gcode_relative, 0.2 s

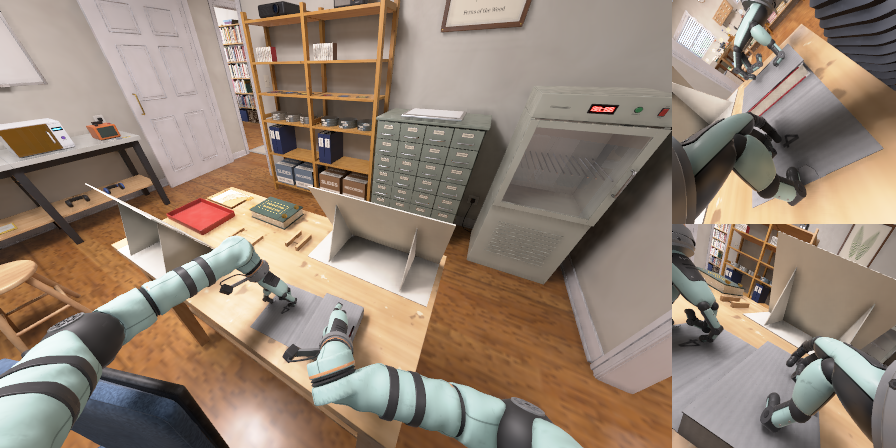R 451 82 37, 34 30 -89, 92 -28 26, 28, tips 14 11 90, 13 67 91, 5 37 63. L 517 238 4, 0 4 -100, 5 100 4, 26, tips 13 -14 90, 13 -68 92, 5 -37 62. Base. Camera 155 13 574, 80 12 -59, 14 -99 -2

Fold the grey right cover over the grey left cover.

T1 G91 G1 X0.0 Y0.0 Z0.0 A0.0 B0.0 C0.0 S30.3
T2 G91 G1 X5.1 Y3.2 Z9.2 A-0.8 B-0.3 C1.9 S21.3
T2 M100 (thumb) 0.0 -4.4 -0.5
T2 M100 (index) 1.1 8.0 -2.6
T2 M100 (middle) 0.0 -0.3 -1.8
